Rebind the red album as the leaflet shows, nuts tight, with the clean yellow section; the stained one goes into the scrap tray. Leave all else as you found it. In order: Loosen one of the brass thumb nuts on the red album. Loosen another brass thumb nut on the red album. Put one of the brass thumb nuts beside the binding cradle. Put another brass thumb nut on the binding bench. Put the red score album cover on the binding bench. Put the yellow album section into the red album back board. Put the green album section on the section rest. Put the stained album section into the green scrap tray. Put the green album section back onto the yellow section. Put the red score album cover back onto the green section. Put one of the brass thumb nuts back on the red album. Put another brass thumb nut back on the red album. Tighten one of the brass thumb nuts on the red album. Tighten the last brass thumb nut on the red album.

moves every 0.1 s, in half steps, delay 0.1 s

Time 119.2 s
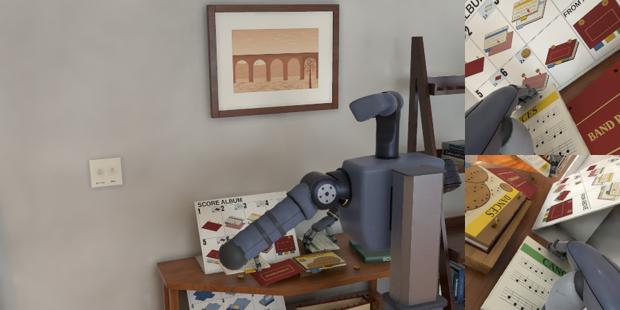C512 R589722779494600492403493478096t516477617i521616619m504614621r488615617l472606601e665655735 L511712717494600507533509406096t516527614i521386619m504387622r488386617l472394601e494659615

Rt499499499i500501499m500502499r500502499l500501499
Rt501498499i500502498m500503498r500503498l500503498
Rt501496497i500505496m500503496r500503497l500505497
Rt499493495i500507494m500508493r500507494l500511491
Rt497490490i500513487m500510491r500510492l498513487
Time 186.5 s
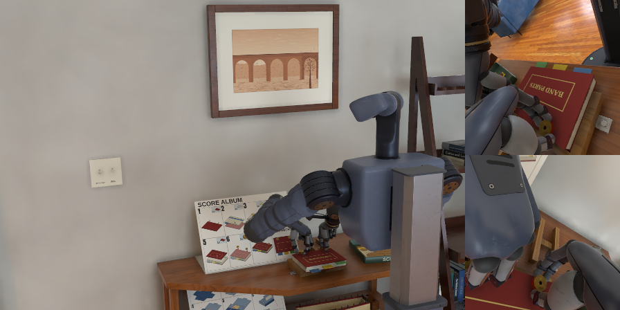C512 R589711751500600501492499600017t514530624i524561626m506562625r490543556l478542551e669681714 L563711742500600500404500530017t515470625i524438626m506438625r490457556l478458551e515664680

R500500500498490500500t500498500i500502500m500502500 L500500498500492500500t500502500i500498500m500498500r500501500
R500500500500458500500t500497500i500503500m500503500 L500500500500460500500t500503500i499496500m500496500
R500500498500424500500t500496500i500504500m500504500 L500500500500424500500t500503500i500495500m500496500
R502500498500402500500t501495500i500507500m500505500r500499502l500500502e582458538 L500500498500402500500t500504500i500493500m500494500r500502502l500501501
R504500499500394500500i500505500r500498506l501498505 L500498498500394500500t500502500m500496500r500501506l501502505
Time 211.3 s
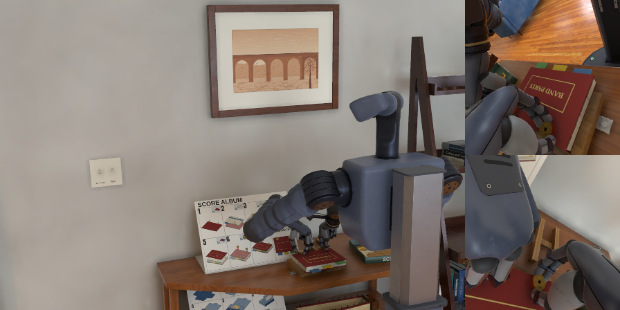C512 R589711751500600501492499600017t514531624i524564625m507563625r490542556l478542551e669681713 L563711742500600500404500529017t516473624i524441626m507439625r490457556l478459551e514663679

Rt501503500i500498500m500498500 L498500500t500498500i500502500m500501500
Rt500499500i500501500m500501500r500499500 Lt500501500i500499500m500499500
R498500500500498500500t500498500i500502500m501502500r500499500 L500500500500498500500t500502500i500498500m500498500
Rt500497499i500503499m500503499 Lt500503500i500497500m500497500
R500500500500490500500t500496500i500504500m500504500 L500500500500490500500t500504500i500496500m500496500
R500500500500458500500t501495500m500506499r500500503l500498504e540486519 L500500500500458500500t500504500i499491499m500493500r500502503l500500503
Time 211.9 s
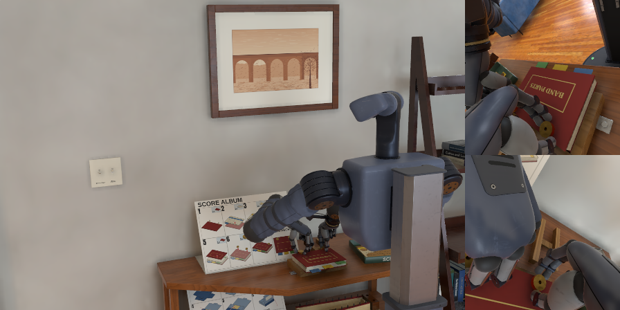C512 R589711751500600500488500599025t514527624i524568625m507567626r490541556l478542551e670681714 L563711742500600500403500526025t515476624i525436626m507435625r490457556l478459551e514663679

R502500500500426500500r500499503l500499503 L500500498500426500500t500501500r500501503l500501503
R502500500498406500500i500501500m500502500r500499507l501498506 L500500498500406500500r500502506l501502506
R502500498498394500500l501499504 L500500498500396500500i500499500r500501503
R502500500500394500500t500499500r500500504l500500503 L502500500500394500500l500500503
R502500502498398502500r500500502l500500502 L502498500502398500500r500500502l500500502e515546436
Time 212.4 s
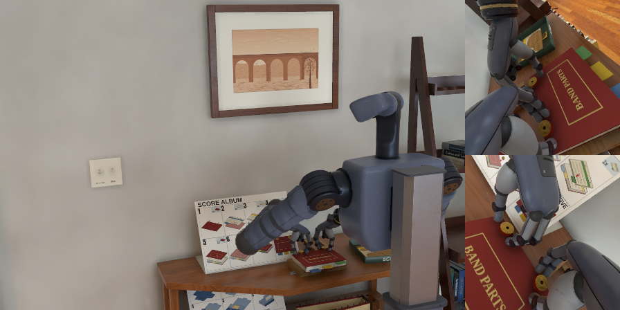C512 R589711750501600500423501564032t515524624i524572626m507571625r490540563l478539557e685673721 L562711742500600499412499452032t515477624i524429625m507430625r490459562l479461557e507668664

R502498500496402503500r500500502 L502498500502404500500l500500502e539560446
R502498500498408502500i500497499r500500502e498442543 L502500500502408500500r500500502
R500498500498412502500l501500501 L500500500500410502500r500500502
R500498500498410500500i500498499 L500500500500410502500r500500502
R500500500500408500500i500499500 L502500502500408500500
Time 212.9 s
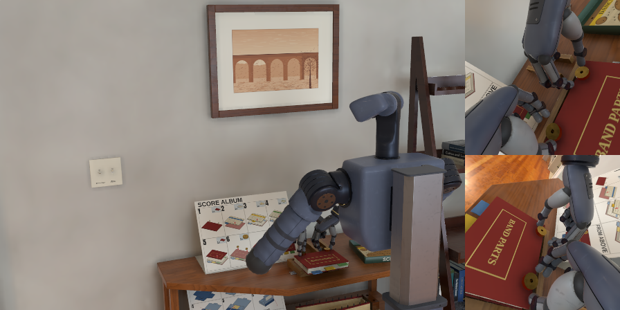C512 R589711750501600500402501481032t515523624i523570625m507571625r490540566l479539559e687659732 L562711742500600500482500402034t514479624i524430625m507430625r490459564l478461559e515681652

R500500502500402500500 L504500501500402500500t502497500r500501501
R500498500498398500500i500501501 L506500501500398502500t504496500
R500498500498432502500 L507498503500430502500t506494500
R500500502500474500500 L507500503t508491500
L503500504t508490500
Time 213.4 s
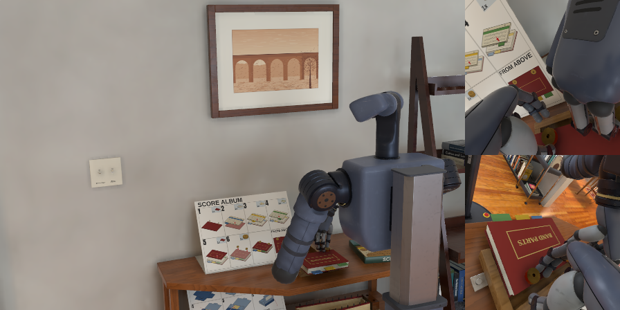C512 R588711750500600500442500419033t515523624i523571626m507571625r490540566l479539559e668654736 L563711742501600500554500416038t512483625i524430625m507430625r490460566l478461559e538691655

Lt508488499
R500500502500500500500i500498499 Lt506488499
Lt505487498
Ri501498499 Lt504486498
Lt502486498
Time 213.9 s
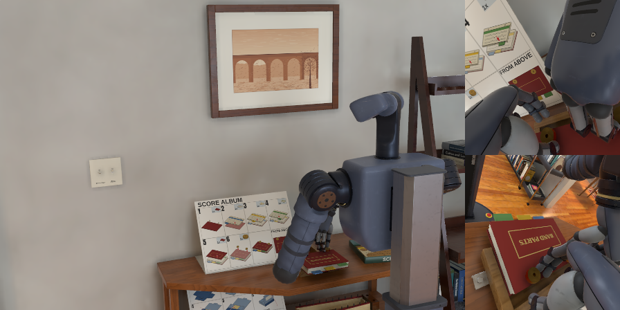C512 R589711750500600500442500418033t515523624i524571625m507571625r490540566l479539559e668654736 L563711742501600500554500416033t519478625i524430625m507430625r490460566l478461559e538691655

Lt500489498
hold
R500500498i499500501 Lt498496499
Rt500505500i499497501m500495500 Lt496500500i500504500m500505500
R500500500i500496500 Lt496502500
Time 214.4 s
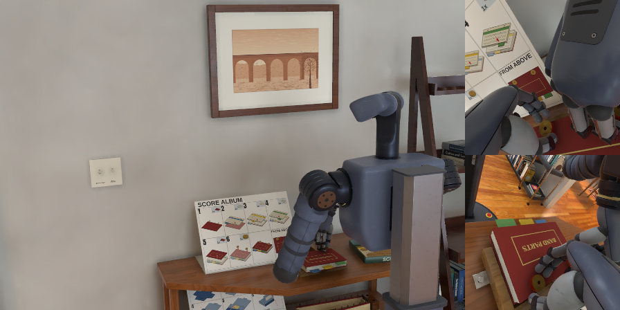C512 R589711750500600500442500418030t515524624i524569626m507570626r490540566l479539559e668654736 L563711742500600500554500416026t519471624i524431625m507431625r490460566l478461559e538691655

R500500500500502500500i500494500m500494500 L498498500t497503500i500504500m500505500
R500498500t500504500i500494500m500494500 Lt498502500i500504500m500505500
R500498500500502500500t500504500i500495500m500494500 L500500500500502500500i500504500m500505500
R500500500500504500500t500499500i500499500m500494500 L500500500500504500500i500504500m500505500
R500500500500506500500t500502499i500497499m500499499 L500500500500508500500i500505500m500505500
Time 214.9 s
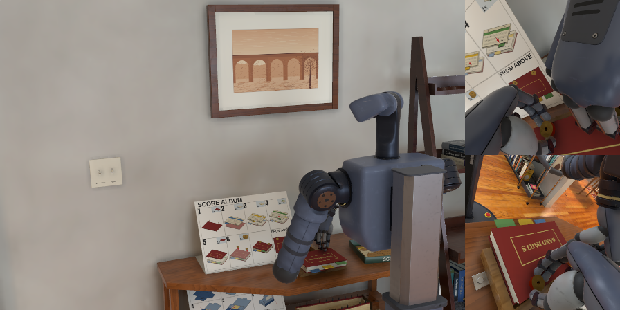C512 R589711750500600500440500420019t515528625i524564626m507561626r490540566l479539559e669654736 L563710742500600500553500415022t515475624i524437625m507439626r490460566l478461559e538691655

R500500500500512500500t500507498i499495498m500498498r500500499l500500499 L502500500500512500500i500505500m499500500
R500500500500526500500t501511498i499494499m499497498r500500497l500500497 L502500498498524500500t500499500i500501500m500502499
R502500500500548500500t501509498i499495499e546506496 L502500498500548500500t500494499i499502499m500503498r500500499
R500500500500568500500r500500497l501500497 L502500498500570500500t500489498i499504498m500506498r500500497l501500497
R500500500500586500500t502509498i499494498m500496499r500500497l501501498 L502500498500586500500t500488497i499506498m499506497
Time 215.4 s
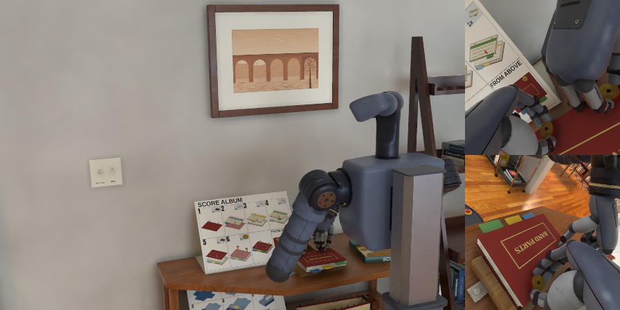C512 R589711751501600500416501445018t514529624i524563626m506561625r490540563l479539556e678656735 L563711742499600500520500402018t516472624i524438625m506440625r490460565l479461559e528688652

R500500500500594500500t502510497m500496498l501501498 L502500500500594498500m499507498r500500497
R500500498500594502500t502511497i499494498r500500497l500500498e553522476 L500500500500594498500t500491498m500507497r500500497l501500498
R500500498500590502500t502512497i498493498m500496498l500500498 L500500498500590498500l500500498
R500500498500590500500r500501497l500500498 L500500498500590498500r500500497l500500498
R500500498500594500500l500501498 L500500500500594498500m500506498r500500497l500500498
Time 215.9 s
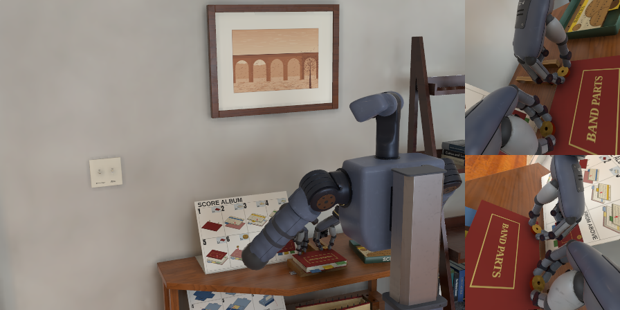C512 R589711751500600500402500520017t514529624i524562626m506561625r490540559l479540553e690660730 L563711742499600500445499416017t516472624i524439625m506441625r490460561l479461555e512678654

R498500498500598500500r500501498 L498500500500598498500
R498500500500604500500 L498500500500604498500t500490497r500499498l500499498
R498500500502608500500 L498500500500608498500
R498500500502610498500t504512497r500501499l500501499 L498500500500610500500
R498498500500594498500 L498498500500594500500t499490498r499499499l500499499
